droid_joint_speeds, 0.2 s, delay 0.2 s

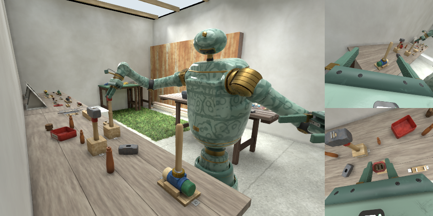R joints 71 56 -40 99 -143 102 -17, 600 -337 274, 54 17 -83, 28 -96 -1, 35. L joints -44 24 85 111 -66 93 -92, 205 528 298, 90 -44 -7, -43 -90 6, 110. Torso joints 291. Base. Camera 698 768 452, -38 -89 -23, -92 39 0

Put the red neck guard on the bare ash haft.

[-0.04, 0.00, 0.00, 0.01, 0.00, -0.03, 0.02, 0.77, 0.00, 0.00, 0.00, 0.00, 0.00, 0.00, 0.00, 0.00, 0.000, 0.000, 0.000, 0.00]
